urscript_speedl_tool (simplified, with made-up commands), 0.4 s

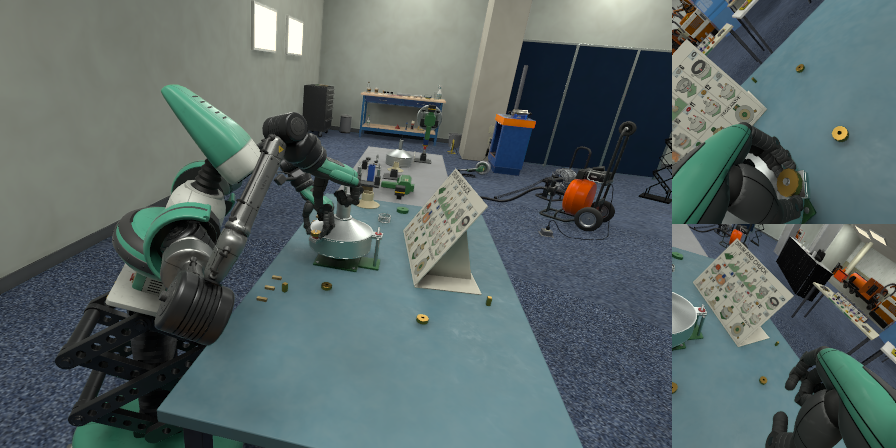R 28 283 784, 11 98 16, 90 -16 41, 15, tips 17 26 106, 17 68 107, 7 43 74, -10 40 66, -21 39 59. L -17 469 1096, 0 100 0, -94 0 35, 25, tips 15 -21 124, 24 -62 126, 6 -61 126, -10 -40 66, -22 -39 59. Base. Camera 598, 3 37 93, 100 -8 0

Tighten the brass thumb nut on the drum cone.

right: speedl(in_tool([0.000, 0.000, 0.000, 0.00, 0.00, 0.00]), a=5)
right: rq_move(215)
right: set_thumb([0.000, 0.000, 0.000])
right: set_index([0.000, 0.000, 0.000])
right: set_middle([0.000, 0.000, 0.000])
right: set_ring([0.000, 0.000, 0.000])
right: set_little([0.000, 0.000, 0.000])
left: speedl(in_tool([0.000, 0.000, 0.000, 0.00, 0.00, 0.00]), a=5)
left: rq_move(238)
left: set_thumb([0.004, -0.053, -0.013])
left: set_index([-0.003, 0.020, -0.008])
left: set_middle([0.000, 0.019, -0.011])
left: set_ring([0.000, 0.000, -0.009])
left: set_little([0.002, -0.001, -0.007])
set_base([0.000, 0.000, 0.000])
